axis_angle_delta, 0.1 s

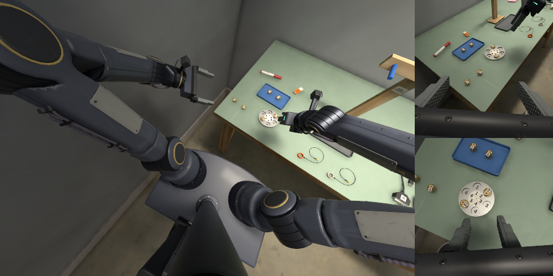R 434 -155 144, 48 14 -86, 27 -96 0, 42. L 379 188 221, 47 -72 -51, -88 -43 -20, 110. Camera 22 25 677, 32 16 -93, 44 -90 0

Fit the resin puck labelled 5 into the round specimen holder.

done
